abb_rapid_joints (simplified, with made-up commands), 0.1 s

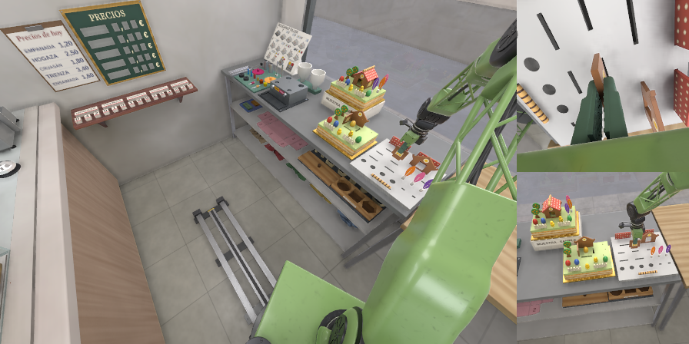R joints 5 49 93 0 38 -65, 926 -80 68, 0 0 -100, 86 -50 0, 6. Torso joints 664. Camera 6 230 761, 54 29 -79, 47 -88 0
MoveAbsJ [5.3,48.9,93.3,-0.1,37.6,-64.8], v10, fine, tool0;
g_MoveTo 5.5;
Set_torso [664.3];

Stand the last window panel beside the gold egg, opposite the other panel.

MoveAbsJ [4.0,48.3,91.8,-0.2,39.6,-56.1], v200, fine, tool0;
g_MoveTo 3.6;
